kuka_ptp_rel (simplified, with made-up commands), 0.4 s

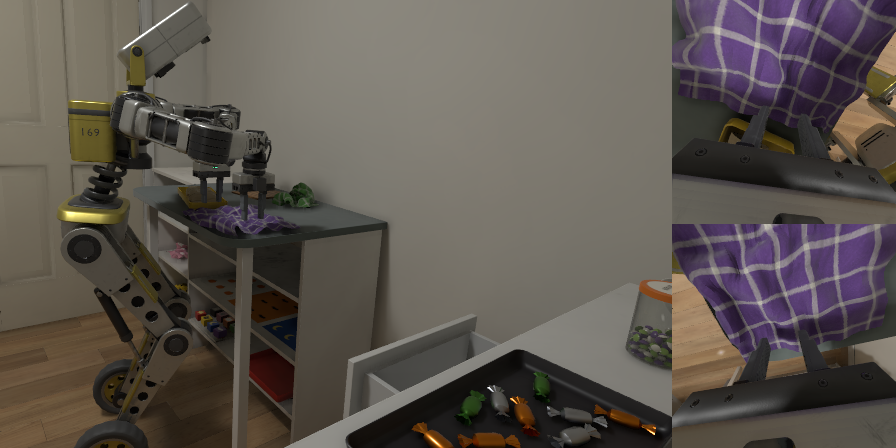R joints 77 57 -84 124 81 -89 -43, 356 -207 850, 0 0 -100, 94 33 0, 41. L joints 91 22 -102 131 83 -81 44, 258 42 850, 0 0 -100, -91 -41 -1, 41. Torso joints 351. Base. Camera 161 -1490 1142, 32 92 -23, 95 -31 7

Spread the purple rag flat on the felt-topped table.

R: PTP_REL {A1 -2.93, A2 -0.23, A3 -3.67, A4 -0.55, A5 -4.83, A6 4.29, A7 -1.47}
L: PTP_REL {A1 -3.60, A2 -2.10, A3 -4.05, A4 -2.27, A5 -5.41, A6 2.10, A7 -1.02}
SET_torso({t1 1.6})
